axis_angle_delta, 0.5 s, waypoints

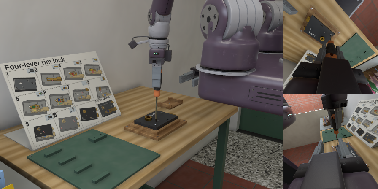R 309 -118 179, 17 98 -11, 99 -17 3, 50. L 363 12 189, 0 1 -100, -48 88 0, 32. Base. Camera -158 789 424, 58 -76 -29, -79 -61 1

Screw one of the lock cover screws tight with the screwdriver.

right position: 0.0 0.0 0.0
left position: 0.0 0.1 0.0; rotation: 0.00 0.00 1.00 63.3; gripper: 2.2
base: 0.0 0.0 0.0
